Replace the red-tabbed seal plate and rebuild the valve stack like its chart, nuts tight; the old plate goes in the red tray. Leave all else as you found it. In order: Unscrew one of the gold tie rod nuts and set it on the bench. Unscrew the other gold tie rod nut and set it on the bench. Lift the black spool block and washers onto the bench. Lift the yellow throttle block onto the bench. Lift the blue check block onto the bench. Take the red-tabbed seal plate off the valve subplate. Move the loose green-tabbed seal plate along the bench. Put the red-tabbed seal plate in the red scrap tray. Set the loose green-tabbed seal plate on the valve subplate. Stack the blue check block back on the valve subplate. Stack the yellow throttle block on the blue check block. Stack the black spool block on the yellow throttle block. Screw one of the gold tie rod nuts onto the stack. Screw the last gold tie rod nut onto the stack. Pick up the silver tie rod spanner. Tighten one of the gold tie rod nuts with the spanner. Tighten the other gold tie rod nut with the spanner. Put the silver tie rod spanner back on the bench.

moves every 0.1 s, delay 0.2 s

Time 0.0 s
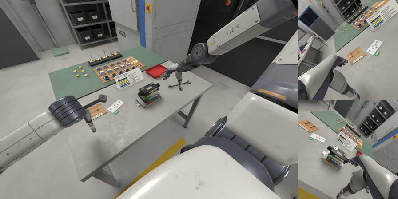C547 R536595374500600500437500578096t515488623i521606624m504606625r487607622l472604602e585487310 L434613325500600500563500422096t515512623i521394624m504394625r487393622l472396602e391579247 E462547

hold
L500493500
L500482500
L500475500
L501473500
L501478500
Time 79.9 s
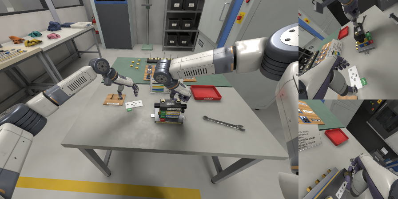C543 R543602360500600500591500542004t517532606i518560608m507543569r490540562l479540555e588522315 L475605374500600500407500462070t515496625i521410626m504410625r488410622l473409609e404573304 E498543

R501501502500445500500t501508495i501491495m500500497l500500498e543499477
R500501502500445500500t501507496i500492496m500500497r500501497l500500498
R500501502500445500500t501506497i501493497m500500497l500501498e549520474
R500501502500447500500t501505497i501494497m500501498r500501498
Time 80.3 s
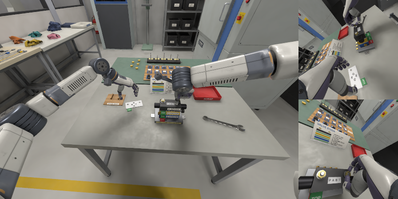C543 R543602361500600500533500594004t517532606i518560608m507543566r490540559l479540553e606522306 L475605374500600500407500462070t515496625i521410626m504410625r488410622l473409609e403573304 E498543

R500501502500452500500i501495497
R500501501500456500500t501504498m500501499r499501499l500501499
R500501501499459500500t500504498m500501499r499501499
R500501502500463501500l500501499
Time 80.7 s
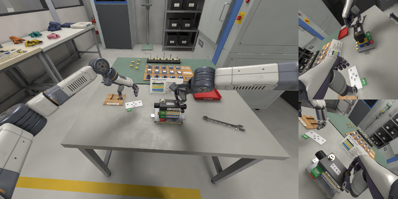C543 R543602361501600500470500595005t518532606i518560608m507544564r490541557l479541552e618528299 L475605374500600500407500462070t515496625i521410626m504410625r488410622l473409609e403573304 E498543

R499501502500465501500t500505498r500501499e508521499
R499501502500466500500i501494497
R499501502500464500500t500506497r500501499
R499501501500463500500
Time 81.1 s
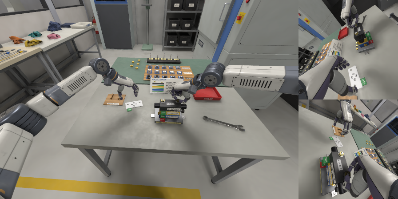C543 R543602361500600500422500562005t518532607i518560607m507545563r490542556l478542551e624536296 L475605374500600500407500462070t515496625i521410626m504410625r488410622l473409609e403573304 E498543

R499501501500459500500
R499501501499453500500
R499501501499448500500
R499501500499445500500e463511533
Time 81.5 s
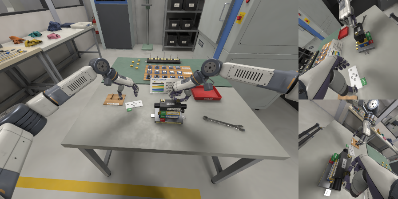C543 R543602361500600501400500508005t519532607i518560607m507545563r490543556l478542551e620545302 L475605374500600500407500462070t515496625i521410626m504410625r488410622l473409609e403573304 E498543

R499501500500444500500
R499501500500444500500e453503532
R499501499499448499500
R499501500499454498500
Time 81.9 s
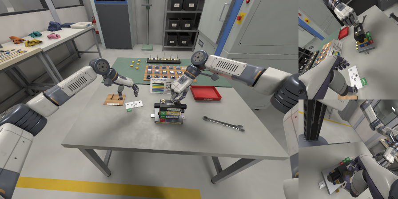C543 R542602361499600501419500442005t519532606i518560607m507545563r490543556l478542551e609549311 L475606374500600500407500462070t515496625i521410626m504410625r488410622l473409609e403573304 E498543

R500501500499465499500e469498514
R500501500499482499500i501493497
hold
hold
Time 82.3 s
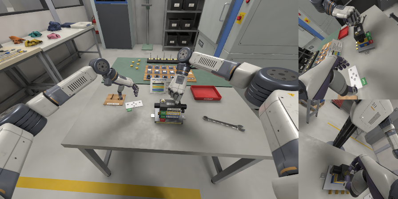C543 R542602361499600500465500406005t519533606i518560607m507545563r490543556l478542551e592548320 L475605374500600500407500462070t515496625i521410626m504410625r488410622l473409609e404573304 E498543

hold
R500499500
R500497500
R500496501
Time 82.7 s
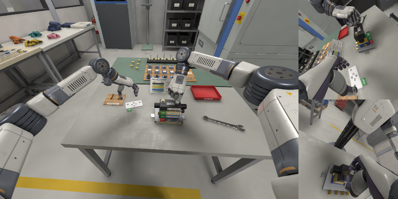C543 R542602361499600500466500406005t519533606i518560608m507545563r490543556l478542551e592548320 L475605374500600500407500462070t515496625i521410626m504410625r488410622l473409609e403573304 E498543

R500495501
R500494500
R500492500
R500491500t499504497i501494497
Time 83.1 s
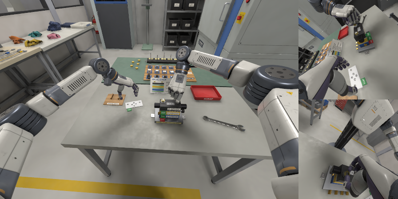C543 R542600361500600500466500406005t519532606i518560608m507545563r490543556l478542551e592548320 L475605374500600500407500462070t515496625i521410626m504410625r488410622l473409609e403573304 E498543

R500491500
R500494500t499504498
hold
hold
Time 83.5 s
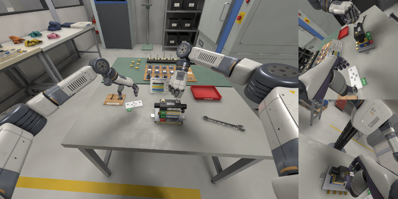C543 R542596361500600500466500406005t518532606i518560608m507545563r490543556l478542551e592546320 L475605374500600500407500462070t515496625i521410626m504410625r488410622l473409609e403573304 E498543

hold
R503496496500503500500
R508493492500506500500
R513492488500511500500
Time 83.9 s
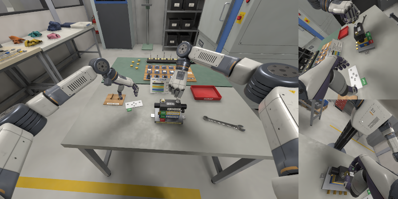C543 R542596360500600500464500407005t517532607i518560608m507545563r490543556l478542551e593546319 L475605374500600500407500462070t515496625i521410626m504410625r488410622l473409609e404573304 E498543

R517494484500514500500i501495498
R519497481500516500500
R520500479500518500500e539499475
R521501478500519500500e539497471
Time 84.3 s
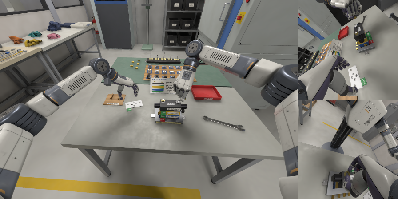C543 R549593354500600500447500415005t517532607i518560608m507545563r490543556l478542551e606545313 L475605374500600500407500462070t515496625i521410626m504410625r488410622l473409609e403573304 E498543

R521500478500519501500t500503498
R521500479500518501500
R521501479499518500500
R520505479499517500500i501496498l500500501
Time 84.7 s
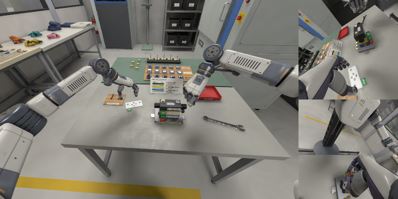C543 R558593345500600501426500433005t517532607i518560608m507545563r490543556l478542551e622545300 L475605374500600500407500462070t515496625i521410626m504410625r488410622l473409609e403573304 E498543

R519510481500515500500m500500501r500500501
R518519483500512500500
R515529486500508500500
R512541488499505500500e511510483
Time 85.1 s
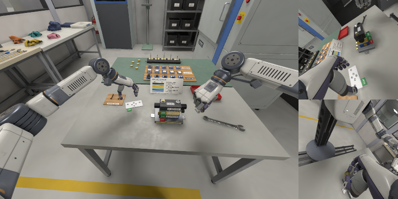C543 R566598337500600500413500451005t517532607i519560608m507545563r490543556l478542551e632548287 L475605374500600500407500462070t515496625i521410626m504410625r488410622l473409609e403573304 E498543

R509547490
R508548492500500500500
R507545493
R505537495
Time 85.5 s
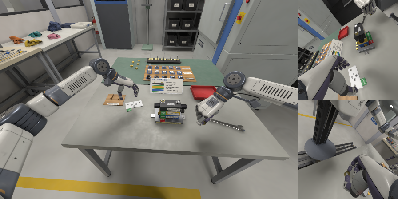C543 R570617332500600499411500454005t517532607i519560608m507545564r490543557l478542551e636554282 L475606374500600500407500462070t515496625i521410626m504410625r488410622l473409609e403573304 E498543

R503528497
R501518499
R500511500
R500507500e499500502
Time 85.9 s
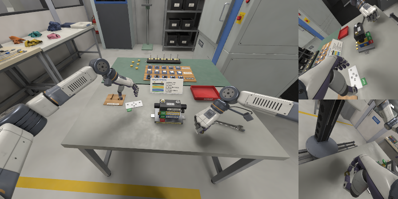C543 R572629331500600500411500454005t517532607i519560608m507545564r490543557l478542551e636557282 L475606374500600500407500462070t515496625i521410626m504410625r488410622l473409609e403573304 E498543

R500507500e499499502
R500505500e499499502
R500504500t500502499i500497498
R500502500t500501500i500499500
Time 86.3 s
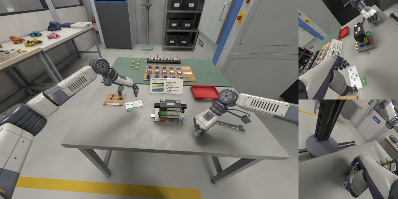C543 R572632331500600500411500454005t517532607i519560608m507545564r490543557l478542551e635558283 L475605374500600500407500462070t515496625i521410626m504410625r488410622l473409609e403573304 E498543

R500502500t500499500i500501500
R500502500t500496500i500503500
R500503500t500494500i500506500
R500503500t500493500i499508500m500499505r500500503l501498503
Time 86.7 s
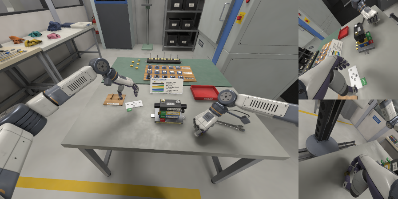C543 R572633331500600500411500454007t517531606i518561608m507545564r490543557l478542551e635558283 L475605374500600500407500462070t515496625i521410626m504410625r488410622l473409609e403573304 E498543

R500503500t500496500m500498507r500500504l500499503
Rm500498508r500499503l501498505
Ri499501500m500500506r500497504l500500503
Rr500498504l500500503
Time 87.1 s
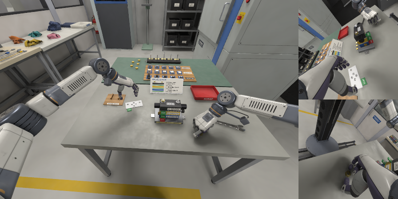C543 R572634331500600500411500454016t517525606i518568607m507543569r490542560l478541554e635558283 L475605374500600500407500462070t515496625i521410626m504410625r488410622l473409609e403573304 E498543

Rr500499505l500500502
R500499500r500500502
R500493500m500500501r500500502
R500484500l501500501
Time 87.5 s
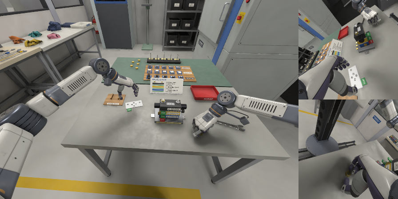C543 R572634331500600500411500454016t517525607i517568608m507544574r490540565l478540558e635558283 L475605374500600500407500462070t515496625i521410626m504410625r488410622l473409609e403573304 E498543

R500475500
R500468500
R500462500l500499501
R500457499500501500500
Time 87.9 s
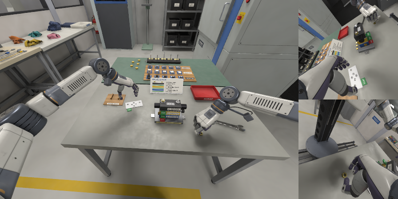C543 R572624331500600500411500454016t517525607i517569608m507544574r490540566l479540559e636556281 L475605374500600500407500462070t515496625i521410626m504410625r488410622l473409609e403573304 E498543

R500457500500505500500e504487491
R498460501500511500500e505487489
R495468503500519500500
R492476504500526500500
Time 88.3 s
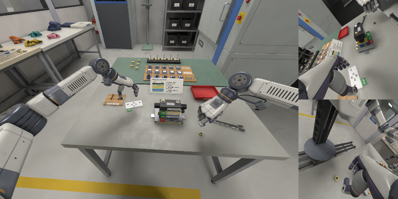C543 R572607331500600500408500462016t517525607i517569608m507544574r490540566l478539560e638551277 L475606374500600500407500462070t515496625i521410626m504410625r488410622l473409609e403573304 E498543

R491483506500533500500
R489488507500538500500
R488490508500541500500
R488490508500542501500
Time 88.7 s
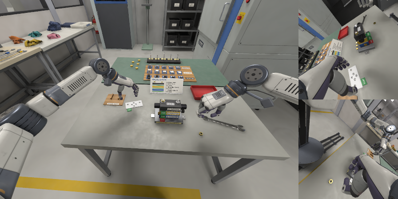C543 R568599333500600500400500499016t517525607i517569608m507544574r490540566l478539560e640550272 L475606374500600500407500462070t515496625i521410626m504410625r488410622l473409609e403573304 E498543

R488491507500542501500
R487491507500542500500e500492498
R487491508500542500500
R486491509500542500500t500501500i500499500
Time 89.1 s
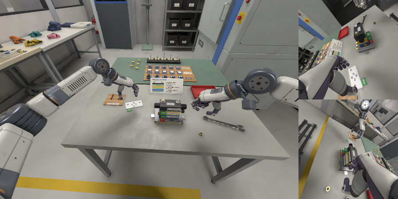C543 R563595336500600500422500562016t517525607i517569608m507544574r490540566l478539560e642549267 L475605374500600500407500462070t515496625i521410626m504410625r488410622l473409609e403573304 E498543

R485493509500542500500t500503499i501497499m500500499r500500499l500500499
R483494511500542500500t500501500i500499500m499500500r500501500l501500500
R480497514501543500500r500500501
R477499515501542500500r500500501e463478555
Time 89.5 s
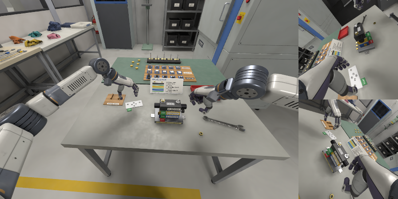C543 R557591339500600500464501593014t517526606i518567607m506544574r490540566l478539559e639545273 L475605374500600500407500462070t515496625i521410626m504410625r488410622l473409609e403573304 E498543

R474501516500542500500e453478558
R474501517500542500500m501500500e445482556
R473502517500542500500e441487551
R473502517500542500500e439488544
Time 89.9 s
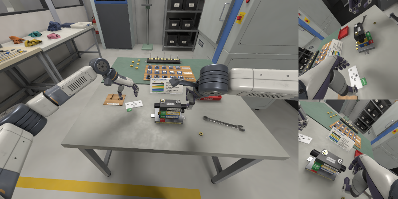C543 R546591347500600500531500595014t517526607i517567608m506544574r490540566l479539560e619535301 L475605374500600500407500462070t515496625i521410626m504410625r488410622l473409609e403573304 E498543

R473503516500542500500e436479534
R474503516500542500500e432470524
R474501516500541500500e432466514
R474501516500540500500e434475510
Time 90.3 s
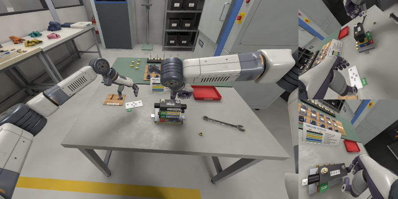C543 R535593353500600500580500560015t517526607i517567608m507544574r490540566l479539560e592527315 L475606374500600500407500462070t515496625i521410626m504410625r488410622l473409609e403573304 E498543

R477501515500536500500e444489508
R481501512500530500500e458502507
R487501509500521500500
R492501506500514500500
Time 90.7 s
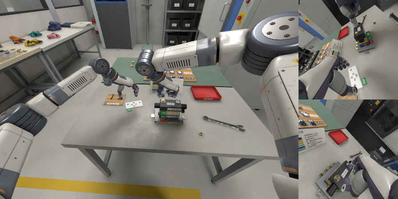C543 R525593359500600500599500511015t517526607i517567608m507544574r490540566l479539560e568521319 L475605374500600500407500462070t515496625i521410626m504410625r488410622l473409609e404573304 E498543

R496500503501507500500
hold
hold
R500507500500498500500
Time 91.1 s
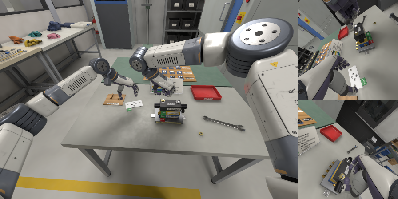C543 R523593361500600500600500498015t517526607i517567608m507544574r490540566l479539560e564523320 L475605374500600500407500462070t515496625i521410626m504410625r488410622l473409609e403573304 E498543

R500514500500497500500
R500517500499497500500
R500514500500497500500
R500512500
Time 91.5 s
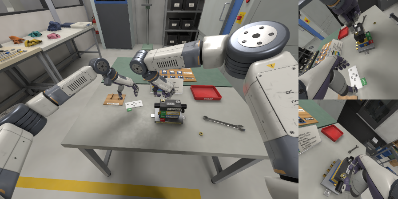C543 R523596361500600500600500501015t517526607i517567608m507544574r490540566l479539560e564524320 L475605374500600500407500462070t515496625i521410626m504410625r488410622l473409609e403573304 E498543

R500510500
R500508500
R500506500
R500504500
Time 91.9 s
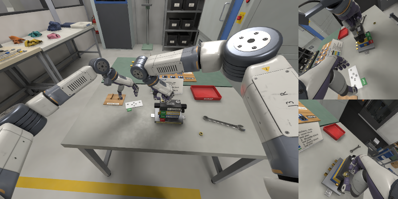C543 R523602361500600500600500503015t517526607i517567608m507544574r490540566l479539560e564527321 L475605374500600500407500462070t515496625i521410626m504410625r488410622l473409609e403573304 E498543

hold
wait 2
Rt500505500i500495500
hold
Ri500495500
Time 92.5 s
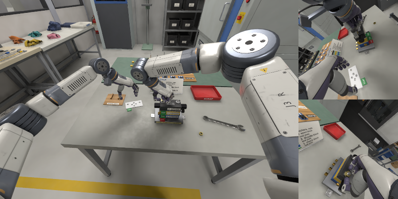C543 R523603361500600500600500503014t517526607i517567608m507544574r490540566l479539560e564528322 L475605374500600500407500462070t515496625i521410626m504410625r488410622l473409609e403573304 E498543

Rt500502500i500496500
hold
Rt500502500i500498500
Rt500503500i500500499
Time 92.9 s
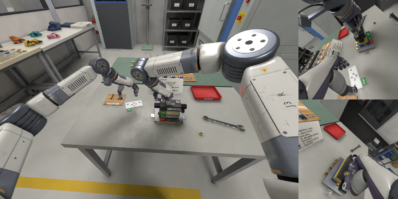C543 R523603361500600500600500503006t517531607i518562608m507544574r490540566l479539560e564528322 L475605374500600500407500462070t515496625i521410626m504410625r488410622l473409609e403573304 E498543

R500500500t501502498i501496498m500500499r500500499l500500499
Rm500500498r500500497l500500498
Ri501495498m500500497
R500500500500492501500t500503498i501494498m500500497r500500497l500500498
R500500500499477501500t500504498m500500497r500500498l500501498e511490496
R501500501499462500500t500505498i501493498m500500497r500501497
